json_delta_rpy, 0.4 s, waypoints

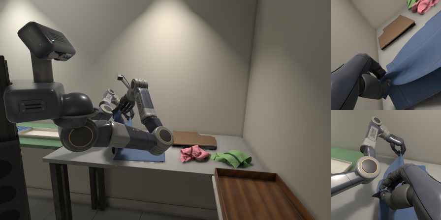R 381 149 1043, -49 45 -75, 68 73 0, 0, tips 15 44 122, 23 58 126, 4 57 126, -12 50 122, -28 52 109. L 601 422 901, 14 -16 -98, -69 69 -21, 0, tips 18 -46 121, 16 -62 126, 4 -58 125, -12 -53 122, -28 -54 109. Base. Camera -60 -797 1259, 63 75 -21, 77 -64 2

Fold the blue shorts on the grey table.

{"right": {"position": {"x": 24.4, "y": -24.5, "z": -30.3}, "rotation": {"roll": 0.0, "pitch": -0.1, "yaw": 0.0}, "thumb": {"thumb_x": 4.8, "thumb_y": 29.6, "thumb_z": -16.3}, "index": {"index_x": -3.8, "index_y": -21.9, "index_z": -10.2}, "middle": {"middle_x": 0.8, "middle_y": -11.7, "middle_z": -5.4}, "ring": {"ring_x": 0.1, "ring_y": 0.4, "ring_z": -0.1}, "little": {"little_x": 0.1, "little_y": 0.4, "little_z": 0.0}}, "left": {"position": {"x": 11.8, "y": -10.9, "z": -12.4}, "rotation": {"roll": 2.3, "pitch": 0.2, "yaw": 1.4}, "thumb": {"thumb_x": 2.1, "thumb_y": -25.7, "thumb_z": -15.0}, "index": {"index_x": 4.1, "index_y": 24.6, "index_z": -9.6}, "middle": {"middle_x": 0.6, "middle_y": 9.4, "middle_z": -4.5}, "ring": {"ring_x": 0.0, "ring_y": 0.1, "ring_z": 0.0}, "little": {"little_x": 0.1, "little_y": -0.4, "little_z": 0.0}}}
